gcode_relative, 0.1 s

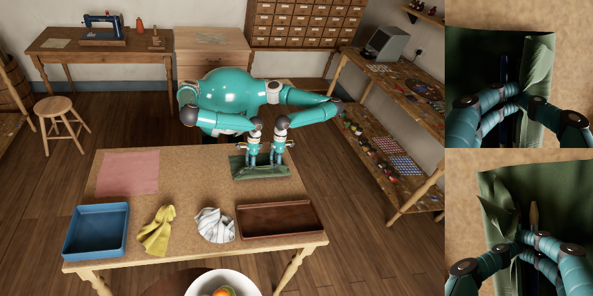R 443 55 44, 20 0 -98, -98 1 -20, 0, tips 0 -5 143, 12 7 145, -12 7 145. L 443 182 46, 21 -1 -98, 98 0 21, 0, tips 0 6 143, 12 -6 145, -12 -6 145. Base. Camera 1290 -266 1000, -71 14 -69, 13 99 7

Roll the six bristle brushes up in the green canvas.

T1 G91 G1 X-1.7 Y0.0 Z0.0 A0.0 B0.0 C0.0 S0.1
T1 M100 (thumb) 0.0 -6.4 2.6
T1 M100 (index) 0.0 5.2 1.8
T1 M100 (middle) 0.0 5.0 1.7
T2 G91 G1 X-1.7 Y0.0 Z0.2
T2 M100 (thumb) 0.0 5.9 2.6
T2 M100 (index) 0.0 -5.5 1.7
T2 M100 (middle) 0.0 -5.8 1.4
